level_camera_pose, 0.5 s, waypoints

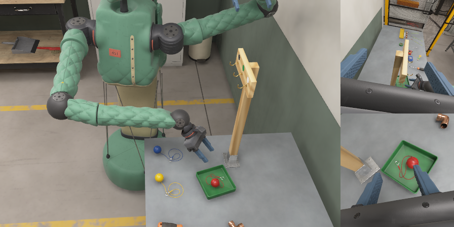R 187 1134 908, 62 72 -31, -44 0 -90, 60. L 319 561 1156, 13 38 -92, -99 8 -11, 110. Camera 1279, 1 70 72, 100 -2 0
R547784477562572469456500410060 L580640539513538408401508489110

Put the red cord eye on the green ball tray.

R545779478562572470456500410060
